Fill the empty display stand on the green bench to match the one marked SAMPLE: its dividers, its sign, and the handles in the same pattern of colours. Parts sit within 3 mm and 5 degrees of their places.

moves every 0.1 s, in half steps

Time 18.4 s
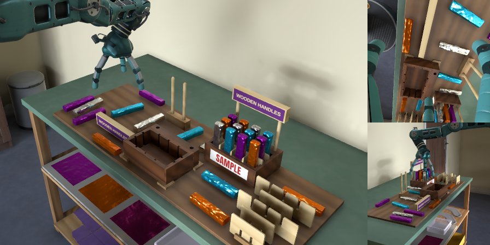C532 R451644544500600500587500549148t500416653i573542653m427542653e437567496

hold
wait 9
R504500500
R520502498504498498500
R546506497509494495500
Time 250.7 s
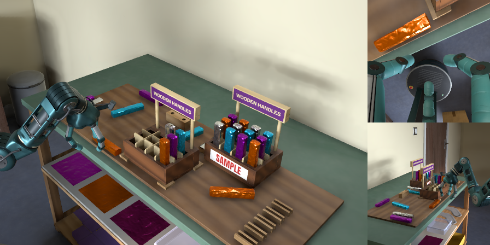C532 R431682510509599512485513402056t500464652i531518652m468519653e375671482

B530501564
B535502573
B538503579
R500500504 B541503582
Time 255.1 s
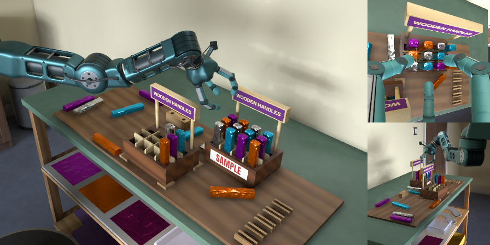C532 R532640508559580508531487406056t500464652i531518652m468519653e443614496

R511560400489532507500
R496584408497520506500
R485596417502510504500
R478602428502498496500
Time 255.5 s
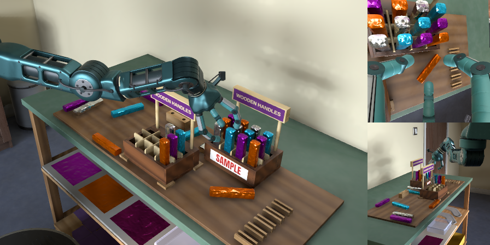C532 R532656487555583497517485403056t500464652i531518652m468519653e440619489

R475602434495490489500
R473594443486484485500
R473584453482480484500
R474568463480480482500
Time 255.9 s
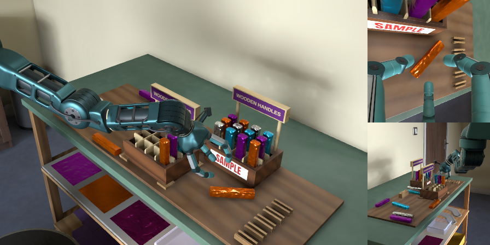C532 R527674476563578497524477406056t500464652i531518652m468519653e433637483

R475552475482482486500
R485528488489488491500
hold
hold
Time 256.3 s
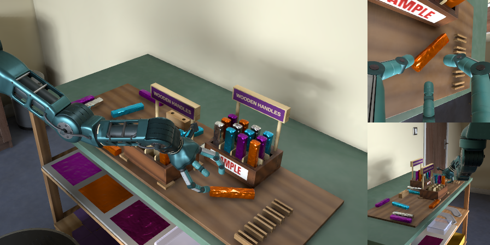C532 R523684471570571497532465412056t500464652i531518652m468519653e428646482

hold
R506516499500502502500t500505500i496498500m505497500
R512532499500504502500
R514538500t500501500i499500500m501499500
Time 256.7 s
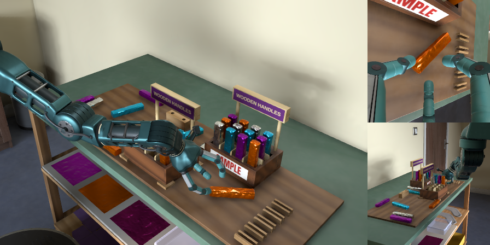C532 R524687471569572496531465411049t500467652i529517652m471517653e429645482

R512538501t500504499i494497498m506497498
R510530499t500501500i498499500m501499500
R506522499t500504499i495497499m505497498
R502512500t500508498i491495497m510494497
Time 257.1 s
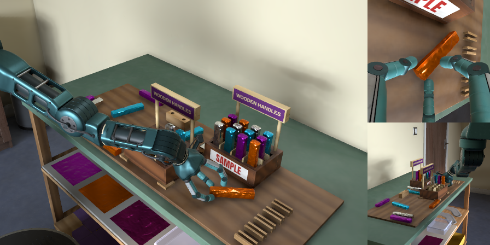C532 R527694471569572496531465411043t500470652i526515652m474515652e431641482

Rt500499501i501501501m499501501
hold
Rt500495501m493504502
Rt500502500i498499500m502499500
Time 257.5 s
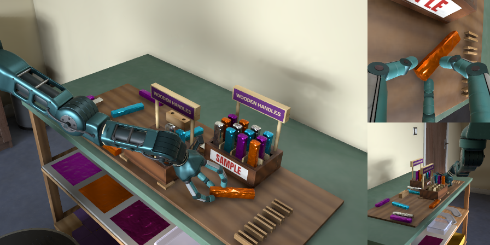C532 R527694471569572496531465411043t500470652i526515652m474515653e431641482

R500502500t500505500i496498500m504497500
Ri496498500
R500502500t500505500i496498500m504498500
R500502500t500505500i496498500m504497500
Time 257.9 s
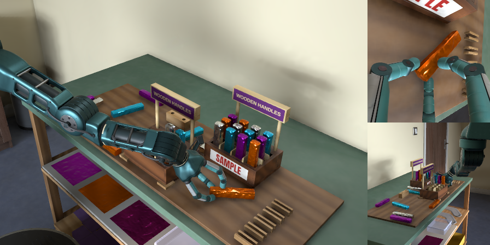C532 R527695471569572496531465411034t500475652i522513652m478513653e431640482

R500502500t500501500i496498500m501500500
Rt500499500i496498500
Ri496498500
Ri496498500
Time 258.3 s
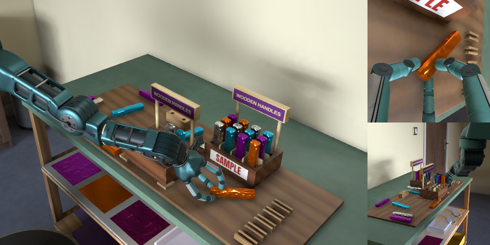C532 R527695471569572496531465411030t500475653i517510652m478513653e431640482

Ri496497500
Ri496497500
Ri495497500
Rt500507498i493496496m508495497
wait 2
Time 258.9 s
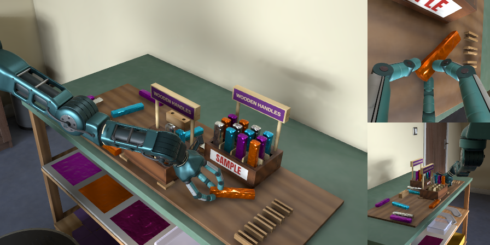C532 R527694471569572496530465411026t500476653i514508653m479512653e431640482

Ri493496496m508495496
Rt500507497i492495496m510495496
Rt500508497m511494495
Rt500509496i491495495m512493494
Rt500510496i490494495m513493494
Ri489494494m514492493
Rt500511495i488493494m515491493
hold
Rt500513494i487493493m517490491
Rt500514494i486492493m518490491
R498496500t500515494i485492492m519489490
R498488500t500516493i485491491m520488489
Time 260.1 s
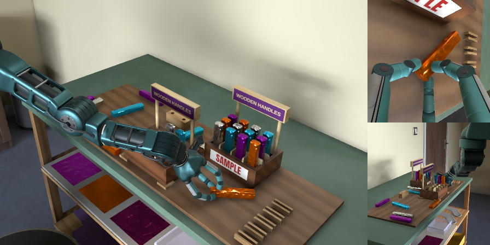C532 R527694471570572496530465411023t500477652i511506651m480512652e431641482

R500482500t500515494i487492493m519489490
R500476500t500513494i490494494m517490491
R500468502t500512495i492496496m516491492
R500464502i494497497m516490492
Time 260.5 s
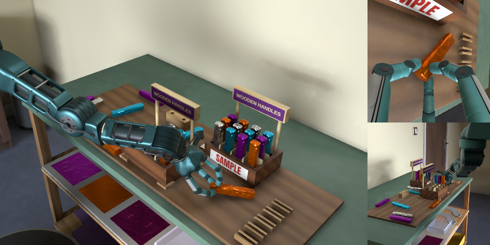C532 R527689471569572496530465411020t500477652i508505649m480512652e431641482

R500460500i496498498
R500458500
R500464500t500513494i497499499m516489491
R500472500m516489491
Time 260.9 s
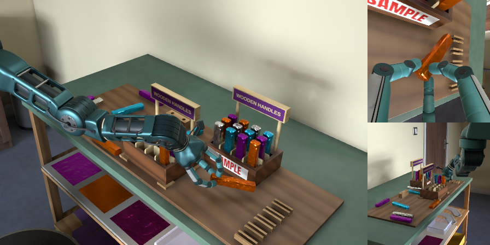C532 R527681471569572496531465411020t500477652i508504649m480512652e431640482

R500484500m516489491
Ri498499499m515488491
Ri498499500m515488491
Rm515488491
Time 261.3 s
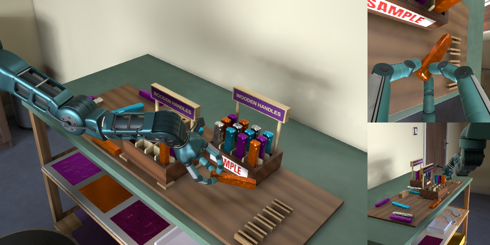C532 R527679471569572496531465411020t500477652i508504650m480512652e431640482

R498496500498498498500m515487491
R490484501495490489500i498499499m515487491
R478470504489480477500m515487491
R466456504480472468500t499514493m516486490
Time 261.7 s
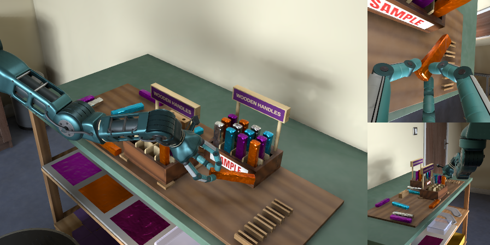C532 R525675471575566498534459415020t500477652i508504650m480512652e428646482

R458444507473466459500t499516493i496498498m518485489
R451436510466462451500t499518492i494497497m520483487
R447432512460460448500t499518491i493496496m520482486
R443430514454460447500t499518491m521482486
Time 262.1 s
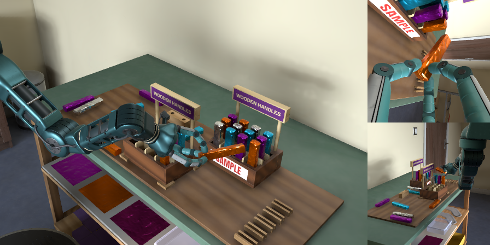C532 R516663473591542506536433435019t500477652i507504650m480512652e417661482

R441432515452460449500t499518491i494497497m520482486
R438434517447460454500t499518491m520482486
R436438519443462456500t499518491i495497497m520482486
R436444523439466459500t499518491m520482486
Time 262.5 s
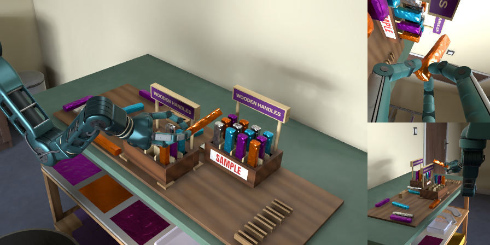C532 R501646478596511527516403482019t500477652i507504650m480511652e408669482

R436448525437468463500t499518491m520482486
R437454527436470465500t499518491m520482486
R439462527433472463500t499518491i496498498m519482486
R443470527433472463500t499518491m519481486
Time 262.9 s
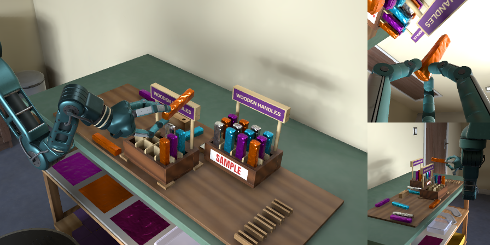C532 R489637483590504543492404525019t500478652i507504650m480511652e403672483

R449476528434472465500t499515493i498499499m516483489
R455480531434470467500t499513494i499500500m513485491
R462486534433466473500t499513494m513485491
R470490540434460481500t499514494m515484490
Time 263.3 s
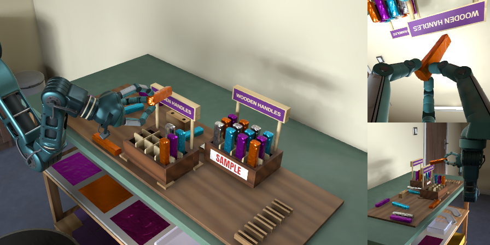C532 R477632491578511561458437565020t500477652i508504650m480512652e401674483

R481492542432458487500t499514494m515484490
R493500545433458493500t499514493m515484490
R503506546433456495500t499514493m515484490
R513512547433458493500t499514493m515484490
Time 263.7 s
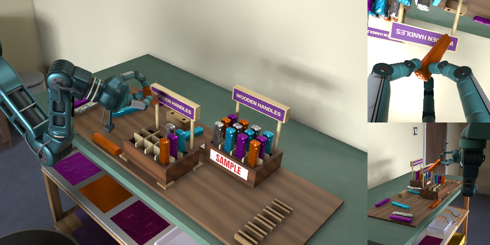C532 R474632501558541570432476570020t500477652i508504650m480512652e410667482

R519516548431460492500t499515493m516484489
R523518548430462490500t499517493i498499499m518482488
R527520545432464487500t499518491i496498498m520481486
R527526539436468489500t499519490i495497497m521480485
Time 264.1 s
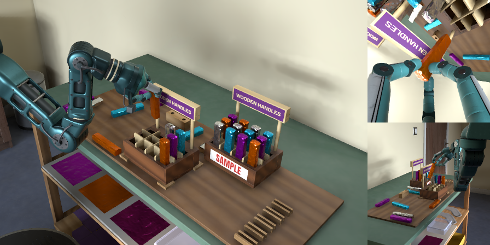C532 R479637510543571555414513549020t500477652i508504650m480511652e420661492

R524530532446474488500t499518491m520481486
R514542519467486492500t499518492i496498498m519481487
R505548506t499515493i498499499m516483489
R500532500t499512495i499500500m513485492
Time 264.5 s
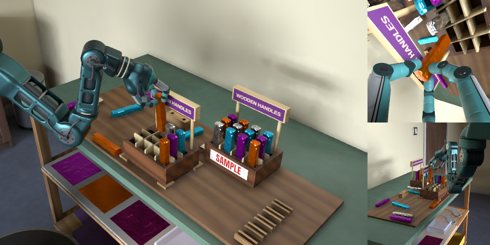C532 R483646514541582540410529533019t500477652i508504650m480512652e419665501

Rt499513495m514485491
R498500500500500500500t499514494m515484490
Rt499514494m515484490
R500500500t499514493m515484490
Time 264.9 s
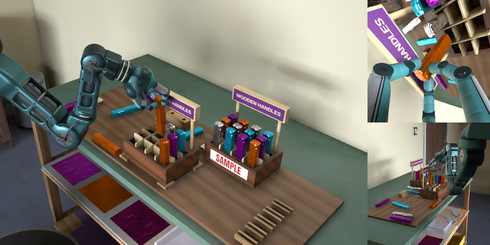C532 R482648514541582540410529533020t500477652i508504650m480511652e418666501

R500502498498498500500t499514493m515484490
R500506498498498502500t499514493m515484490
R500508500t499514494m515484490
R500508500t499514494m515484490
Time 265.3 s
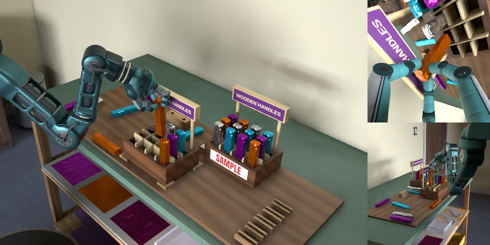C532 R482649514540583540409528532020t500477652i508504650m480512652e417666501

R498508500t499514494m515484490
R498508500t499514494m515484490
R500508498t499514494m515484490
R498506498t499514494m515484490
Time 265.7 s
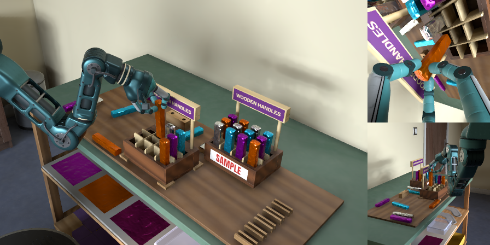C532 R482651514540583540409528532020t500477652i508504650m480512652e416668501

R498506498t499514494m515484490
R498508498t499514494m515484490
R498508496t499514494m515484490
R498508498t499514494m515484490
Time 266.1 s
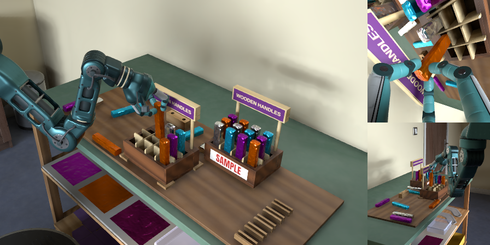C532 R482652513540583540409528532020t500477652i508504650m480511652e414669501

R498506498t499514494m515484490
R498506500t499514494m515484490
R500508500t499514494m515484490
R500508500t499514494m515484490
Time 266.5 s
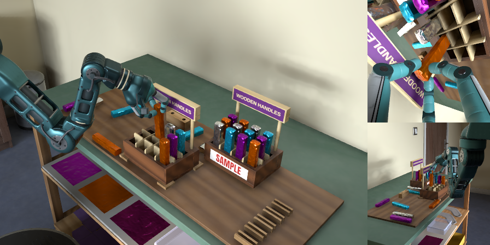C532 R482654513540583540410528532020t500477652i508504650m480511652e413670501

R500508500t499514494m515484490
R500506502t499514494m515484490
R502506502t499514494m515484490
R502504502t499514494m515484490
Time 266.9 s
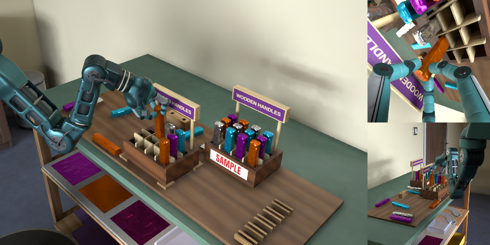C532 R482656514540583540409528532020t500477652i508504650m480511652e412671501

Rt499514494m515484490
Rt499514494m515484490
R500500500t499514494m515484490
Rt499514494m515484490
R500502500t499514494m515484490
R500508500t499514494m515484490
R500518500t499514494m515484490
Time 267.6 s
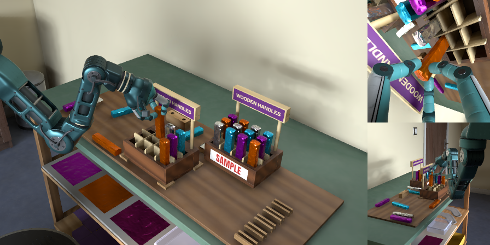C532 R482656514540583540409528532020t500477652i508504650m480511652e411671502

R500528500t499514494m515484490
R500532500t499514494m515484490
R500532500t499514494m515484490
R500530500t499514494m515484490
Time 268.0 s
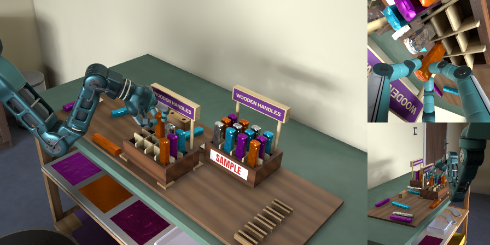C532 R482663514540583540409528532020t500477652i508504650m480511652e407675502

R500524500t499514494m515484490
R500518500t499514493m515484490
R498512500t499514493m515484490
R498506500t499514494m515484490
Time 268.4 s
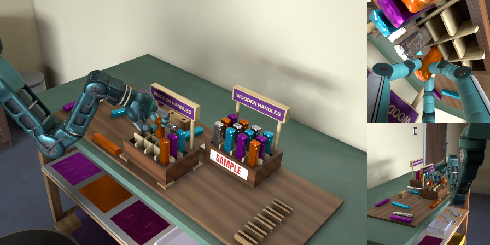C532 R482667514540583540409528532020t500477651i508504650m480512652e404677503

R500502500t499514494m515484490
Rt499514494m515484490
Rt499514494m515484490
R500502500t499516493i499499499m517483489
Rt499513494m514488491
Rt500504499i499500500m505495498
Rt500499500i501500500m499500500
Rt500499500m499501500
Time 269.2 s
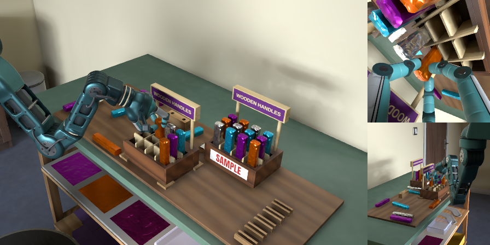C532 R482667514540583540410528532021t500476652i508504650m479512652e403677503

R500502500t500499500i502501501
hold
Ri501501500
hold
Rt500500499
